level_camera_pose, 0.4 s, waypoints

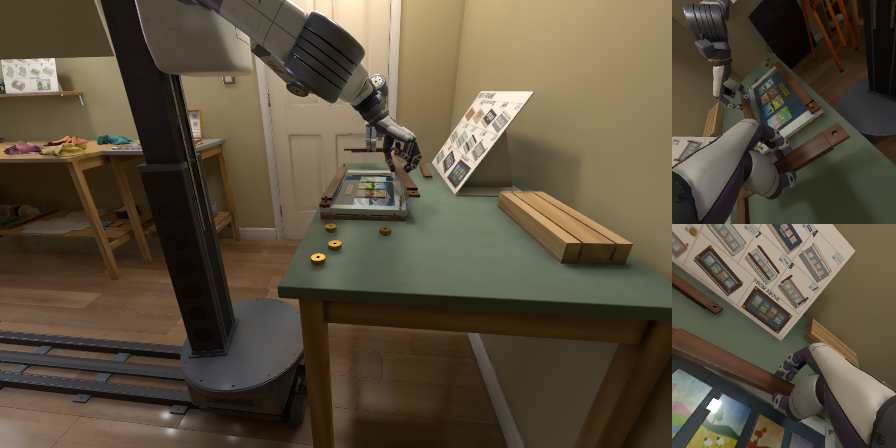R 167 194 826, 0 100 0, 99 0 -16, 22, tips 14 32 124, 25 65 127, 5 72 123, -10 42 56, -22 42 51. L 123 185 1112, 1 100 1, 16 -1 99, 21, tips 14 -29 124, 24 -65 126, 6 -65 125, -11 -43 56, -22 -42 51. Base. Camera 1078, -1 40 92, 100 3 0
R542549456500600500599500484022t500500500i500500500m500500500r500500500l500500500 L531546528501600501516499599021t500500500i500500500m500500500r500500500l500500500 B500500500

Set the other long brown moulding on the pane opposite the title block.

R541549457501600504597500474006t507521493i496479492r500499500l501499501 L531546528501600501516499599006t501483495i499508498m500508497
